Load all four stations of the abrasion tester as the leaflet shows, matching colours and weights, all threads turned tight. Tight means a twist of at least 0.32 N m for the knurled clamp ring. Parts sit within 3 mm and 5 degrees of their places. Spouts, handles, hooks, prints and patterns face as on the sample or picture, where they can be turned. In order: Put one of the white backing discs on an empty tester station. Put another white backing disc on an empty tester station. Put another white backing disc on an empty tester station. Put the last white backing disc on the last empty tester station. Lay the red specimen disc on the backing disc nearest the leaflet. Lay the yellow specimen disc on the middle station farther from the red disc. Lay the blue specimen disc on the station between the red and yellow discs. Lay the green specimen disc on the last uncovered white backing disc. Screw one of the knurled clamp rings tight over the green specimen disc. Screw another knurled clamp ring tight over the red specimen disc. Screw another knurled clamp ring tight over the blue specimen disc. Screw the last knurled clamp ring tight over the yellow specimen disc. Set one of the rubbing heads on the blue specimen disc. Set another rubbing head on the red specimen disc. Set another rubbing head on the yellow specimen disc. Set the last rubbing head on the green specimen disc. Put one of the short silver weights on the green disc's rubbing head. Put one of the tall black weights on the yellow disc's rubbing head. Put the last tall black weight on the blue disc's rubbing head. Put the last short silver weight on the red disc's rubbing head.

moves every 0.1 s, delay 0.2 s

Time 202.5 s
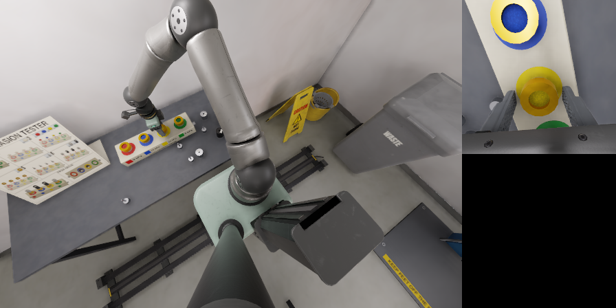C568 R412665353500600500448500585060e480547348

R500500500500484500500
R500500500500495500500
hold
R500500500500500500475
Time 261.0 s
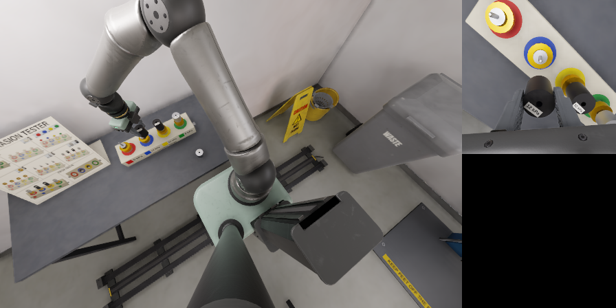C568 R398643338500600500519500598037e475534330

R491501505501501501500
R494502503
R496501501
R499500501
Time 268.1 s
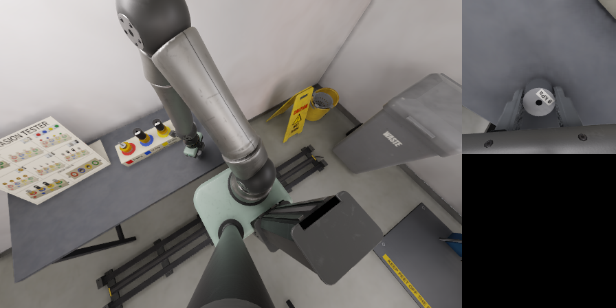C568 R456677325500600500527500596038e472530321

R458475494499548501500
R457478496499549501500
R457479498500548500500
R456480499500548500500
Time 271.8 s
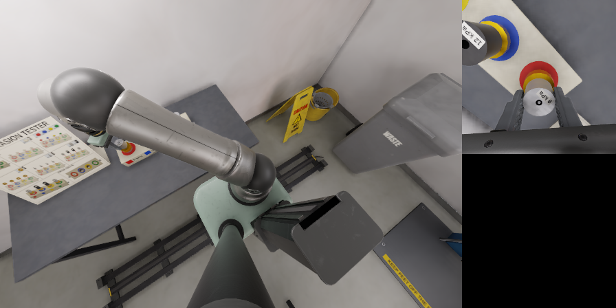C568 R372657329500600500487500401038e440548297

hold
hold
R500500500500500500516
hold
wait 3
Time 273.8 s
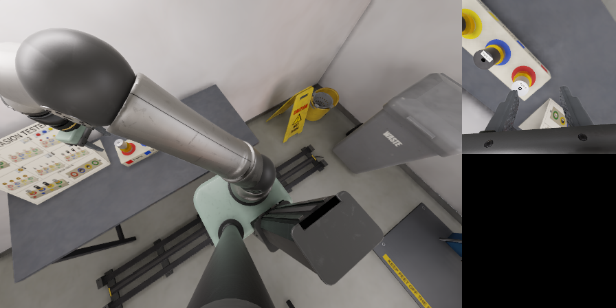C568 R380625315500600500487500401054e457529287

R501499497
hold
hold
hold
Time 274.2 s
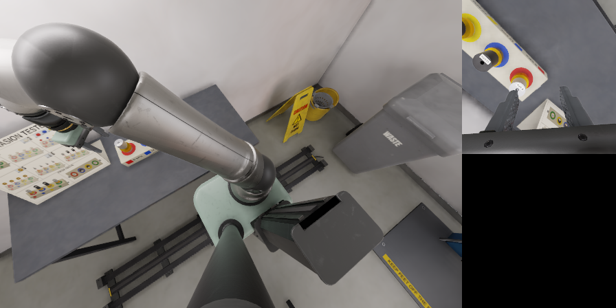C568 R381624314500600500487500401054e459528286

hold
hold
hold
hold
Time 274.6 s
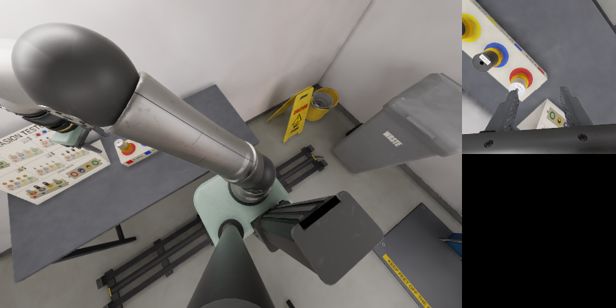C568 R381624314500600500487500401054e458528286

hold
hold
hold
hold
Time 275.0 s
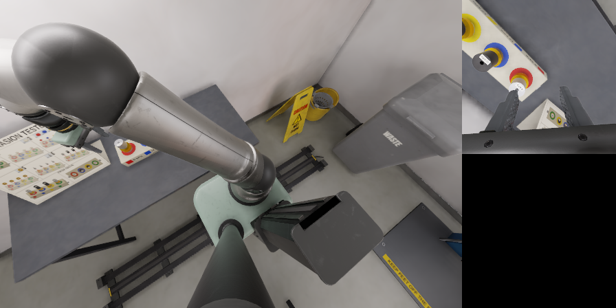C568 R381624314500600500487500401054e458528287

done
